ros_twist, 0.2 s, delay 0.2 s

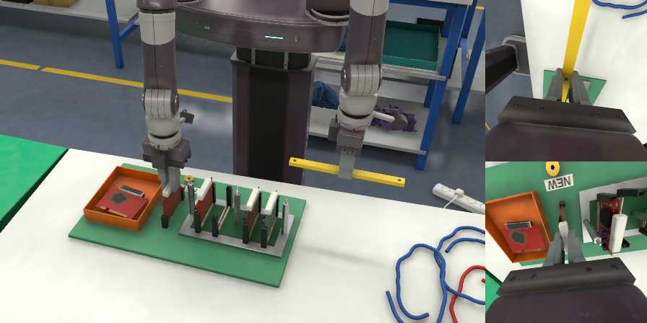R 431 -91 858, -1 0 -100, 0 100 0, 13. L 370 294 946, -1 0 -100, 100 1 -1, 18. Base. Camera 1293 347 1678, -75 -23 -62, -30 96 0

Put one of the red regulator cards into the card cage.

right_twist: {linear: {x: 0.000, y: 0.001, z: 0.031}, angular: {x: 0.00, y: 0.00, z: 0.00}}
right_gripper: {position: 0.000}
left_twist: {linear: {x: 0.000, y: 0.000, z: 0.000}, angular: {x: 0.00, y: 0.00, z: 0.00}}
left_gripper: {position: 0.000}
cmd_vel: {linear: {x: 0.000, y: 0.000}, angular: {z: 0.00}}
